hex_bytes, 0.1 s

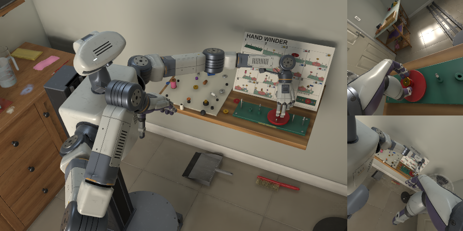R -127 728 723, -1 100 0, 53 0 85, 96, tips 15 -12 123, 21 106 124, 4 106 125, -13 107 122, -28 104 102. L 385 1125 1135, 0 100 0, 13 0 99, 30, tips 15 -24 124, 24 -69 126, 6 -69 125, -10 -42 57, -22 -41 51. Base. Camera 1186, -6 70 71, 100 9 0

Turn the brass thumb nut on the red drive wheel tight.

800800800800800800000800800800800800800800800800800800800800800800800800800800800800ACA800800800800800800800800800800800800806801811800800800
